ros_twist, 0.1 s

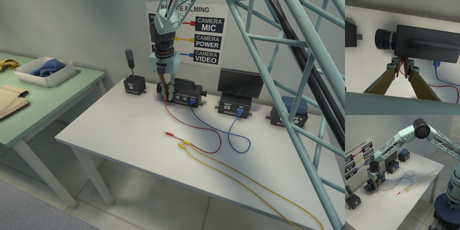R 951 86 68, 6 -5 -100, -62 -78 0, 13. Base. Camera 162 279 631, 73 -20 -66, -28 -96 -3

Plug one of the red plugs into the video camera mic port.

twist: {linear: {x: 0.000, y: 0.000, z: 0.000}, angular: {x: 0.00, y: 0.00, z: 0.00}}
gripper: {position: 0.027}
cmd_vel: {linear: {x: 0.000, y: 0.000}, angular: {z: 0.00}}
